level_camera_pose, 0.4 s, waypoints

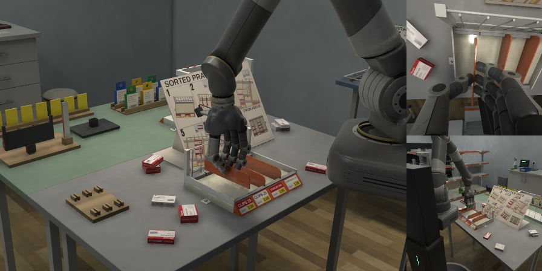R 82 580 1231, 9 99 4, 71 -9 70, 0, tips 0 -12 175, 30 9 177, 0 9 178, -30 8 177. Base. Camera 680, 1 37 93, 100 -3 0
R520645558509599504571491570000t500500500i500500500m500500500r500500500 B500500500

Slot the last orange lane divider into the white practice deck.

R521647562510599504571490569000t500519490i500491496m500489495r500490495
